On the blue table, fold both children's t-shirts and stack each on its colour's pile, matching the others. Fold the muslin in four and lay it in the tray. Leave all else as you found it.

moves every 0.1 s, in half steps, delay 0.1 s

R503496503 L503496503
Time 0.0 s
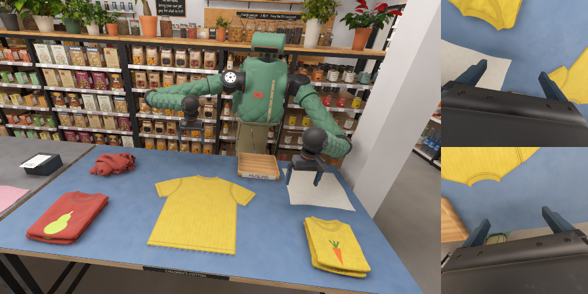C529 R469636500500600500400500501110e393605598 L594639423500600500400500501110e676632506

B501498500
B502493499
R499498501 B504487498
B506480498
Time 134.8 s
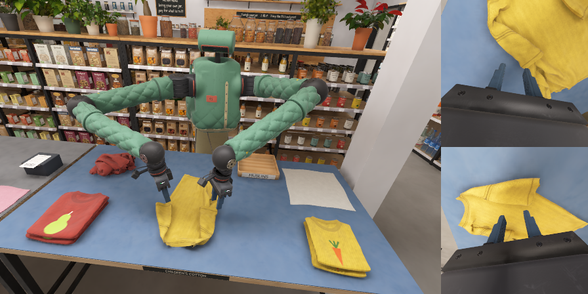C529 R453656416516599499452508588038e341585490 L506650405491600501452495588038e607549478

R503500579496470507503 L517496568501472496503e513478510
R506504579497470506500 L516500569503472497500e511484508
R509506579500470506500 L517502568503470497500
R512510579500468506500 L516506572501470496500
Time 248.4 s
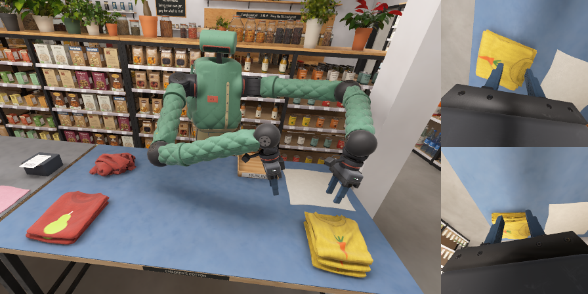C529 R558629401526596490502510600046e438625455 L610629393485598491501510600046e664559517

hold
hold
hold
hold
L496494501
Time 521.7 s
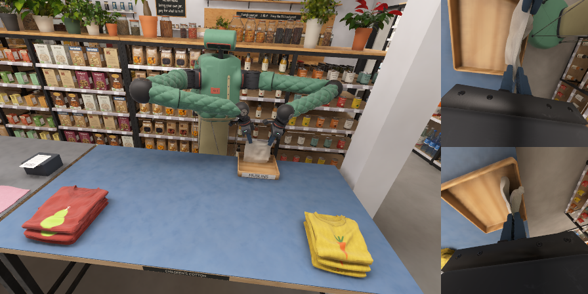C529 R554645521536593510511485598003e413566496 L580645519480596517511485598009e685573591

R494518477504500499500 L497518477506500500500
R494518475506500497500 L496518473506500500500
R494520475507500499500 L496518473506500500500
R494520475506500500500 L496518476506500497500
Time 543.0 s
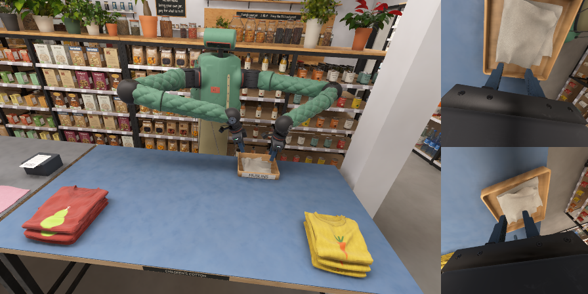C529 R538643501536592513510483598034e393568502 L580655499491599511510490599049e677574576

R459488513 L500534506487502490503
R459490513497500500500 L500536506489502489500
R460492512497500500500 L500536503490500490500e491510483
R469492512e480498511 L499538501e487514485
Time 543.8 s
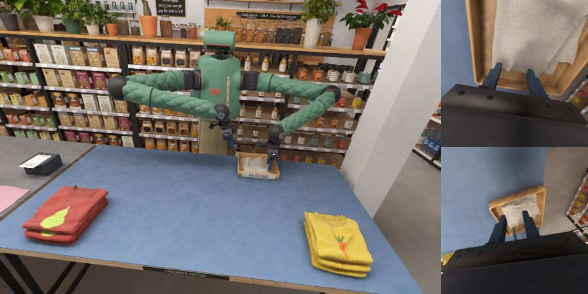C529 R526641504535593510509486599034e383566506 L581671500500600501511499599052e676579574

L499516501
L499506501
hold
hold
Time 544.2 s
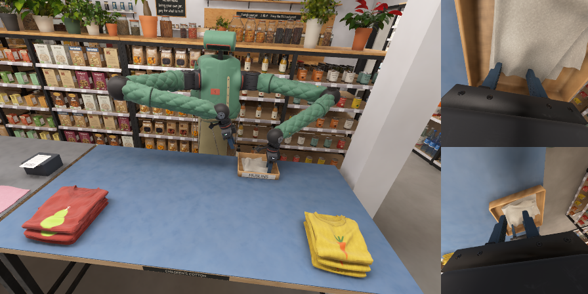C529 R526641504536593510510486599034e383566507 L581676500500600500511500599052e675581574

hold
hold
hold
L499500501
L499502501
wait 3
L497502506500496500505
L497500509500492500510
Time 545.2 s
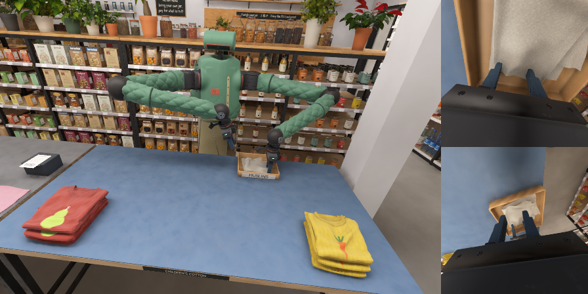C529 R526641504536593510510486599034e383566507 L581676500500600500510500599052e675582574

L497500509500490500500
L496500507500490500506
L496500510500490500500
L496500510500490500506
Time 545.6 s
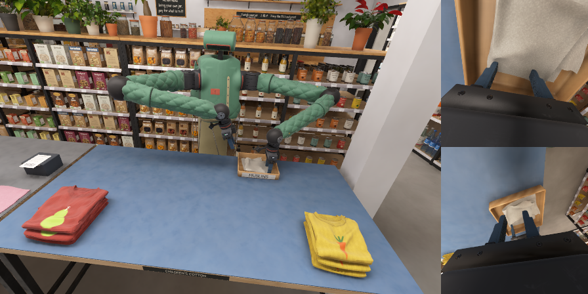C529 R526641504536593510510486599034e383566507 L580676501500600500504500600068e676582574

L497500509501492499500
L496500507501492499500
hold
hold
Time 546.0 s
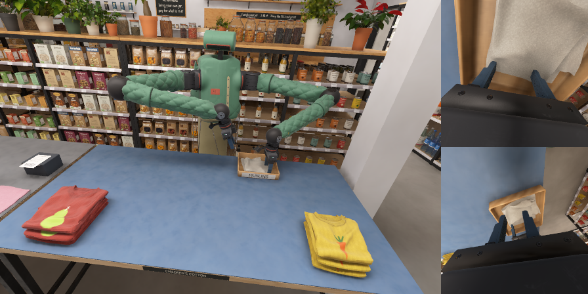C529 R526641504536593510510486599034e383566507 L580676502500600500497500600074e676582574

L499500504500500500500
hold
hold
L497494503
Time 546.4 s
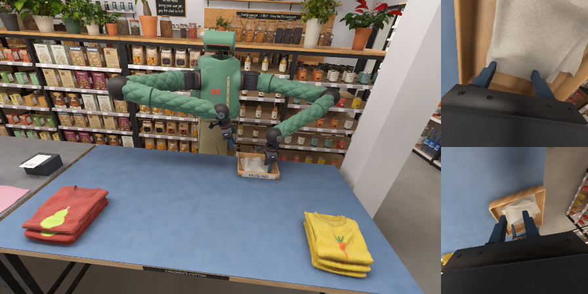C529 R526641504536593510510486599034e383566507 L580676503500600500497500600074e676582575

L497488503
L499474501
L499462501500500500497
L497460503500494500500
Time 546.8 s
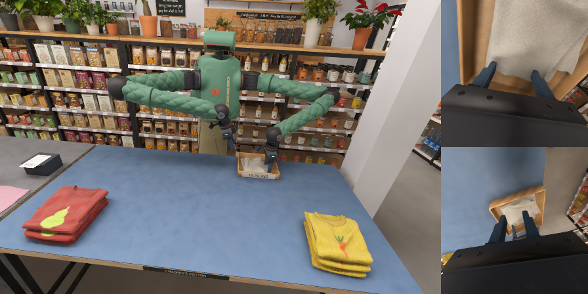C529 R526641504536593510510486599034e383566507 L580673503500600500497500600074e677581575

L499470504500486500493e497486494
L497478506500478500500e496490493
L496482507500472500495
L493486513500468500500
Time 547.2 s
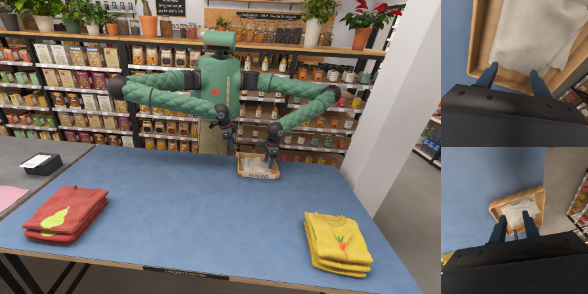C529 R526641504536593510510486599034e383566507 L579667503500600500485500599062e677578576

L492486517500468500495
L492488520500468500500
L492490520503468500495
L492492523503468500500
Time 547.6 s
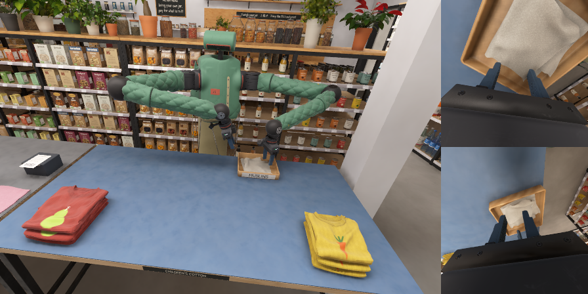C529 R526641504536593510510486599034e383566507 L578665507500600500461500592052e678578577

L490492524500468500495
L490492524500468500500e500500497
L490492524500468500496
L490494524500468500500
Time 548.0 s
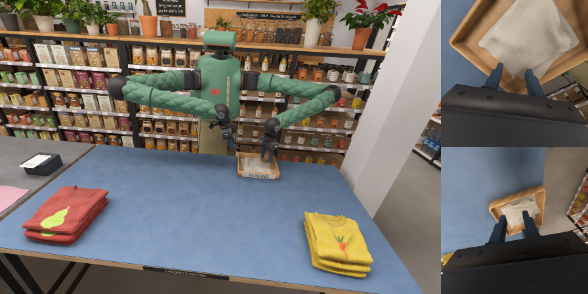C529 R526641504536593510510486599034e383566507 L577664511499600501443499582047e679578579

L492496523501468501496
L492496520501468501500
L492498520500468500500
L492498520500468500500
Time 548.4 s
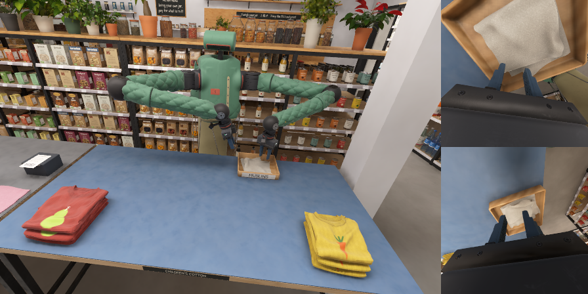C529 R526641504536593510510486599034e383566507 L575663516498600501423498563039e680580580

L493498518501468501495e499506499
L493500518501468501500e497506497
L493504518501468501500e497508497
L493504518500468500500e497512497
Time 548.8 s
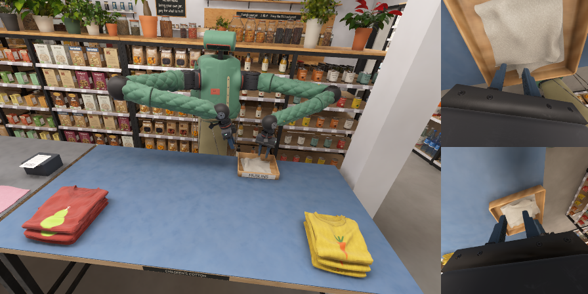C529 R526641504536593510510486599034e383566507 L574664519498600501411497545034e680580581

L493504518500468500496e499512499
L492506517500470503500e501510501
L493506516500472503500
L494504514500478500500
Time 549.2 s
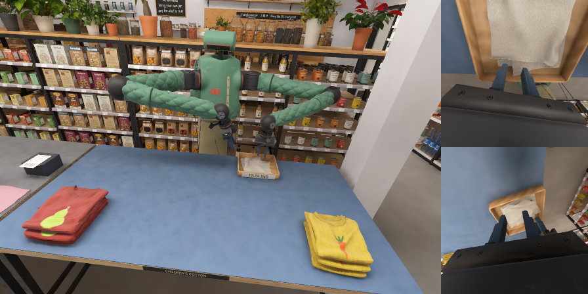C529 R526641504536593510510486599034e383567507 L572666523496600501402496520030e681582583

L494502511500482500500
L496502507500488500500
R499498501 L497500506500494500500
hold
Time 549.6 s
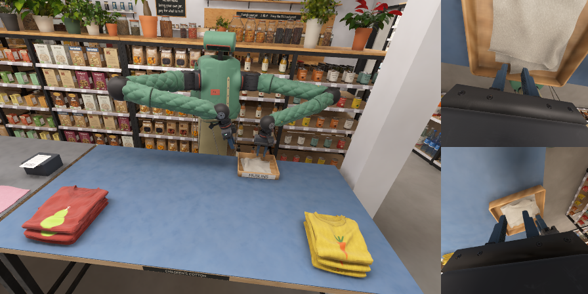C529 R526641504536593510510486599034e383566507 L572667525496600500400496509030e681583584

hold
L499496501500500500500
hold
L499498501
L497502503
L497508503
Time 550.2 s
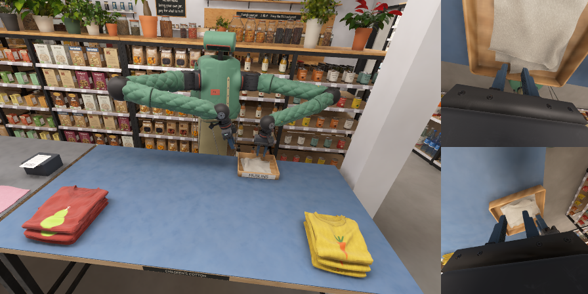C529 R526641504536593510510486599034e383566507 L572667525496600500400496508030e682583584

L497514500e494502489
L497516500
L497518503
L499520504
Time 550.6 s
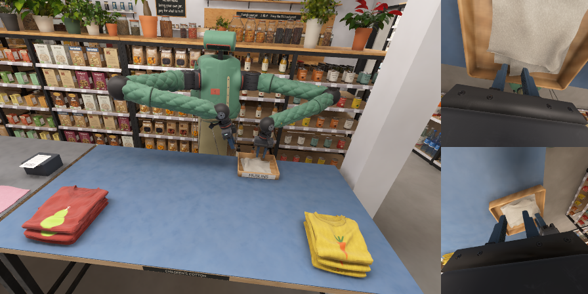C529 R526641504535593510510486599034e383566507 L572670525496600500400496508030e681584583

L499518501
L497516500
L497514500
L499510501
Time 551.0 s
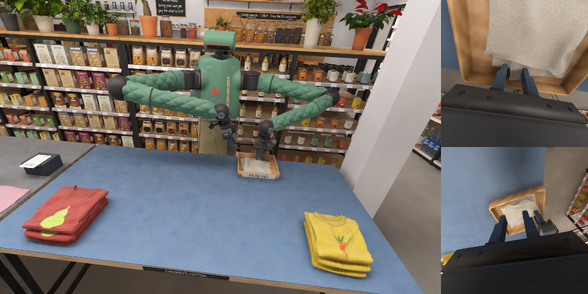C529 R526641504536593510510486599034e383566507 L571675525496600501400496508030e680586582

hold
hold
L497498503500500500497
L497498503500500500492
L496498501
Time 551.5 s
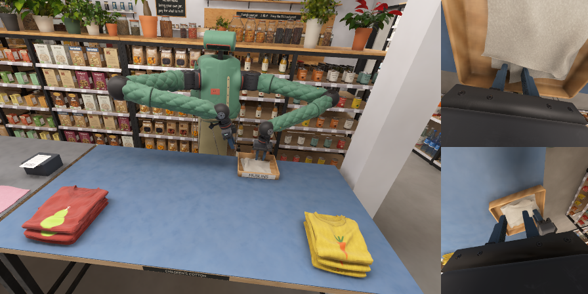C529 R526641504536593510510486599034e383566507 L571676525496600500400496508025e680587582

L496498501500500500496
L493498501
L493498501500500500494
L493498501
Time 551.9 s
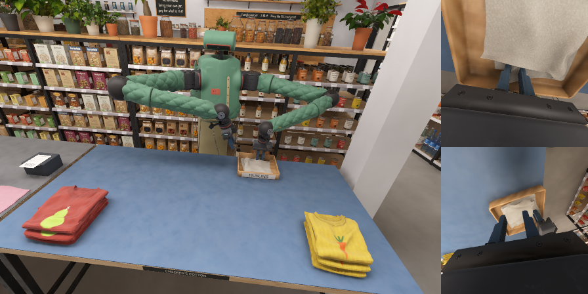C529 R526641504536593510510486599034e383566507 L571676525496600500400496508018e680587582

L493500501500500500494
L489498503500500500494
L489500503
L490502501
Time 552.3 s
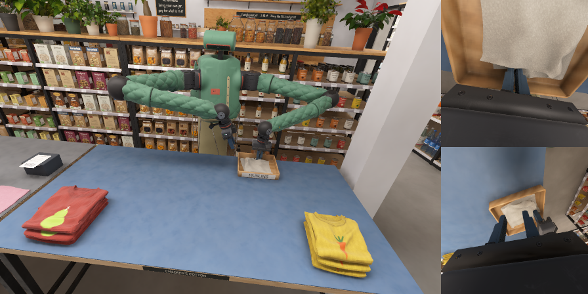C529 R526641504536593510510486599034e383566507 L569676525495600501400495508005e680587581

hold
L497500503
hold
hold
L500496500500500503500
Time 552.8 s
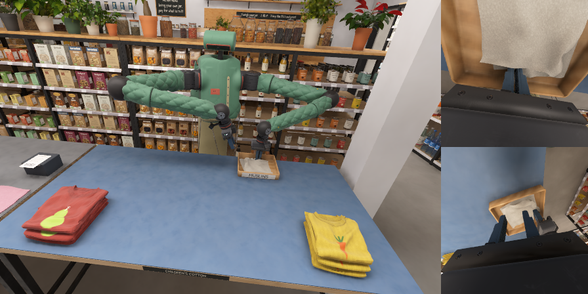C529 R526641504536593510510486599034e383566507 L568676525495600500400495508005e679587580

L503490500500500506500
L506488500501500507500
L508488500500500508495
L510492499501500510500
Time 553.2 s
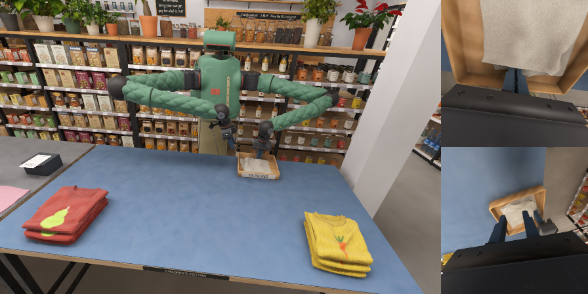C529 R526641504536593510510486599034e383566507 L570674525490600501401490508002e681587584

L510494499500500511500
L511496497500500511500
L511498497501500510500
L510498499501500507500
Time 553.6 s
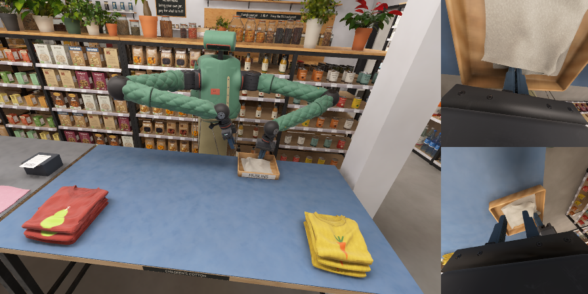C529 R526641504536593510510486599034e383566507 L572674524483599501402483508002e684588589

L506498500500500506500
hold
L500498500
hold
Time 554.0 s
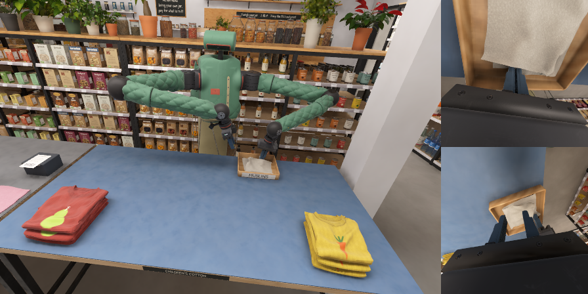C529 R526641504536593510510486599034e383566507 L574674523480598502402480508002e685588592

hold
L497498500500500503500
L494500497e499500493
L493500496500500506500e496498490
L494500494500500506500e496504493
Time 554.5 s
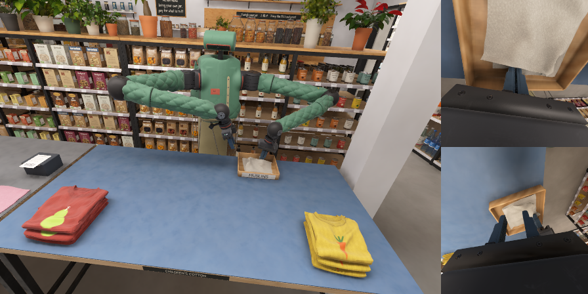C529 R526641504535593510510486599034e383566507 L573674523478597502403478508002e685587592

L496502496501500504500
L494500497500500503514
L497500497
L503496500499500501530
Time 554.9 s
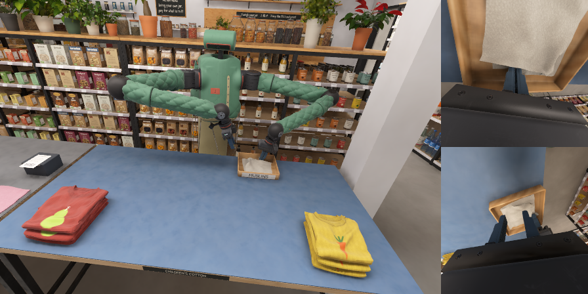C529 R526641504535593510510486599034e383566506 L573675522475597502404475508003e685588592

L506494500
L507494501
hold
L501494501
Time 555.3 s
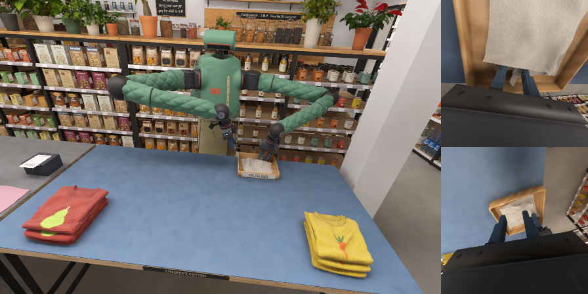C529 R526641504535593510510486599034e383566507 L574674521474597502404474508032e686588593

L501490501
L504482501500500497500
L507468501500500494500
L508458500500500492504
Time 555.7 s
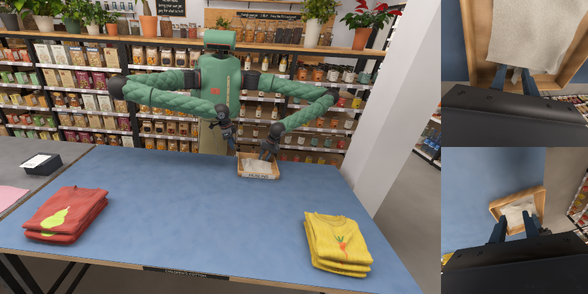C529 R526641504536593510510486599034e383566507 L575673522475597502404475508032e686587594

L506454503499500490500
L503454503499500490506
L501452501500500492500e491476483
Re506506497 L500452503500500492503e491474483
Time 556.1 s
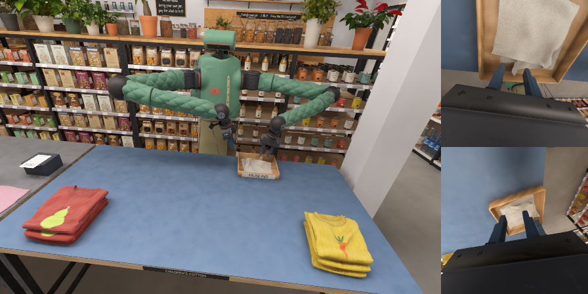C529 R526641504536593510510486599034e383565506 L577663522482598501402482508038e686582594

L500452503499500490500e493472482
L500456503499500490503e493486482
Re506500497 L500448500500500492500e491478483
L500454503500500492500
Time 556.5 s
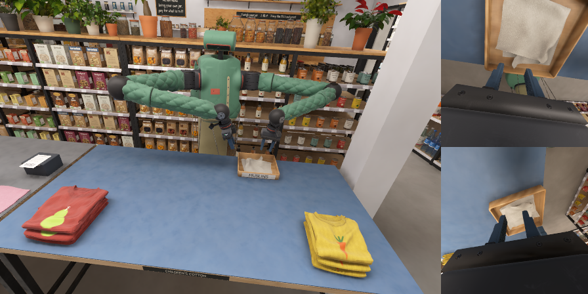C529 R526641504536593510510486599034e383565507 L577654522488599500401488508044e686577592

L500464503500500492500
L499474501
L499486501
hold
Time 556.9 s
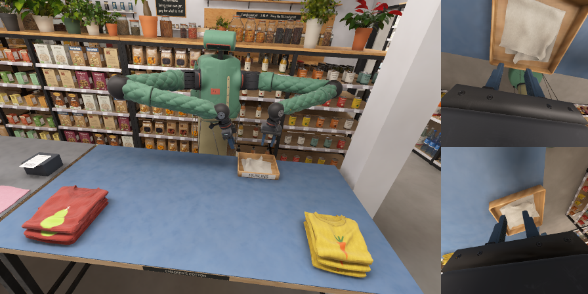C529 R526641504536593510510486599034e383565507 L578646522493600501401493508044e685573591

hold
hold
L496498501499496499500
L492498500499492499500
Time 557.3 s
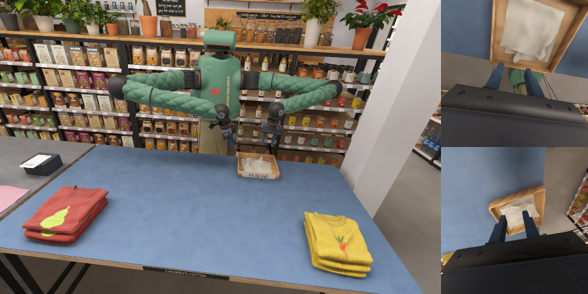C529 R526641504535593510510486599034e383565507 L578646522493600500400493507044e685573591

L486498500501488499500
L483500500501482499500
L479504499500476500500
L477508500500472500497
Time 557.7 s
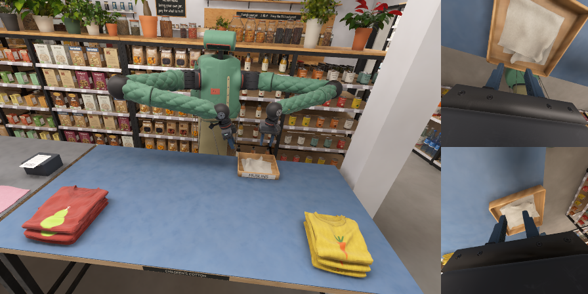C529 R526641504536593510510486599034e383565507 L575647521494600500400494496044e684573588

L477510500500470497500
L479514499500470497500
L479516499501470499497e484506470
L482518499501470499500
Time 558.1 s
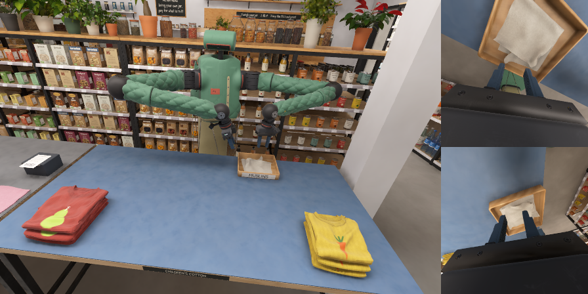C529 R526641504535593510510486599034e383565506 L570650521495600500404495472040e681575583

L483520500499470499500
L484524502499470499500
L487526502501470499500
L489526500501470499496
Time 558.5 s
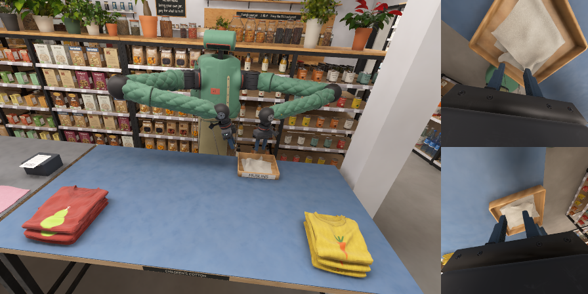C529 R526641504536593510510486599034e383565506 L567656520496600499413496451040e679578579

L492528500500470497500
L493530501499470499500e490516485
L496530501500470500500
L497530500501474499500
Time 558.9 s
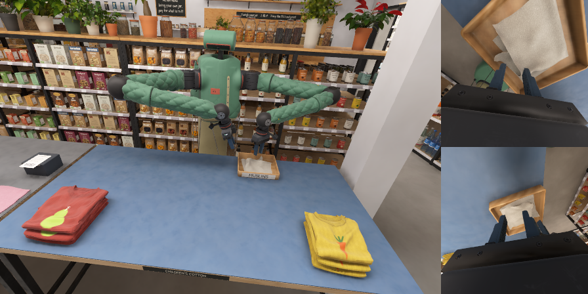C529 R526641504536593510510486599034e383565506 L566662520497600498425497434036e678581577

L497536500501484499500
L497540503
L497542503
L499538501
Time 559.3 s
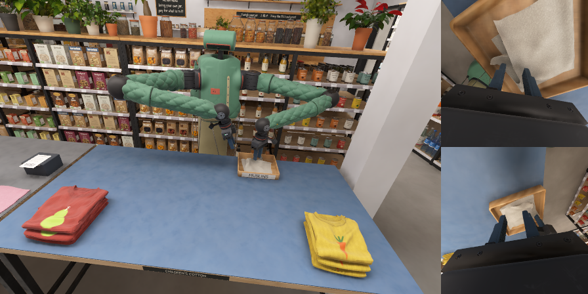C529 R526641504536593510510486599034e383565507 L566670520498600499432498427036e676585575

L499528501e494514492
L499514501e496506493
L499504501497500500497e496506496
Re504512496 L500500503499500499509e497506494
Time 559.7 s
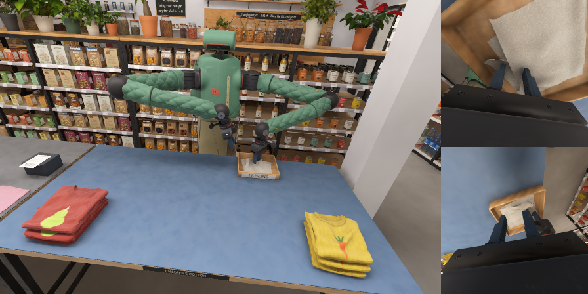C529 R526641504536593510510486599034e383565507 L566676520498600499431498427036e676588575

L500500503500500500500e499502496
L499500501
hold
hold
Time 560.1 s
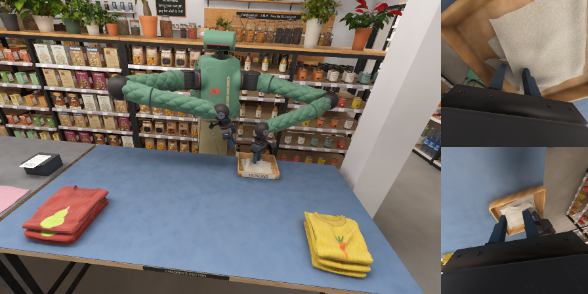C529 R526641504536593510510486599034e383566507 L566676520498600498431498427035e676588575

hold
L499502501499500501500
L499502501497502503503
L497502503499510501500
L494502503500518500505
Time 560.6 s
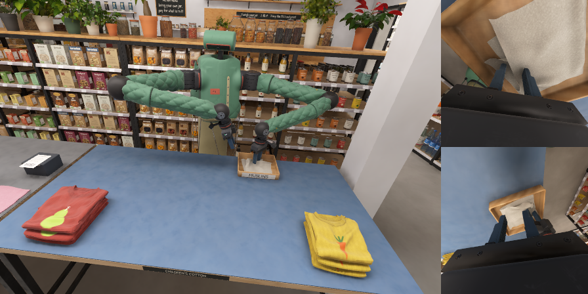C529 R526641504536593510510486599034e383566507 L566676520498600498429497429038e676588575

L493502504500522500500
L493502504500524500500
L493502504500522500500
L494502503499520501505
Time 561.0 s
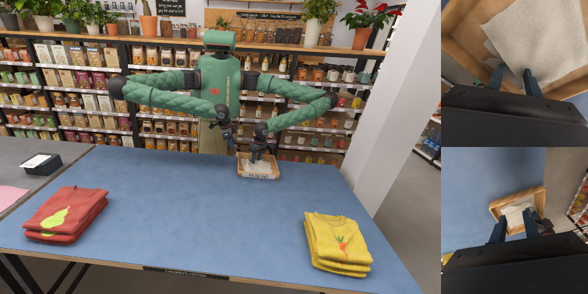C529 R526641504536593510510486599034e383566507 L565676520498600498419497442040e675587574

L494502503499520501500
L494502503500518500503
L492502503500518500500
L494502503499516501500e496496493
